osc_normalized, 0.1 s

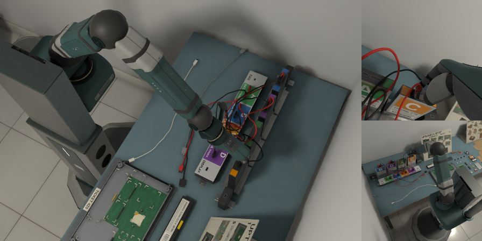R 65 -630 171, 14 -11 -98, -21 -97 8, 0, tips 12 39 124, 17 53 125, 7 45 62. Base. Camera -412 -782 1431, 35 28 -89, 49 -87 -7

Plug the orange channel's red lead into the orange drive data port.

[0.000, 0.000, 0.000, -0.004, -0.018, -0.020, 1.00, 0.000, 0.000, 0.000, 0.000, 0.000, 0.000, 0.000, 0.000, 0.000, 0.000, 0.000, 0.000]
